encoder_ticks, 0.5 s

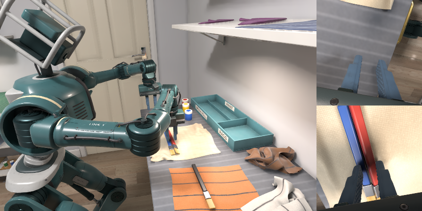R joints 84 18 -84 89 85 -93 -19, 468 -28 27, 0 1 -100, 100 0 0, 22. L joints 85 47 -73 114 92 -103 -22, 410 181 91, 1 0 -100, -100 -1 -1, 24. Torso joints 269. Base. Camera 345 -774 498, 9 92 -39, 99 -13 -7
3009,2253,1089,3060,3014,986,1827,22,3015,2580,1212,3346,3090,876,1792,24,269,0,0,2048

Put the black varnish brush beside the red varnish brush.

3035,2257,1112,3062,3039,955,1825,22,3015,2580,1213,3346,3090,876,1792,24,269,0,0,2048
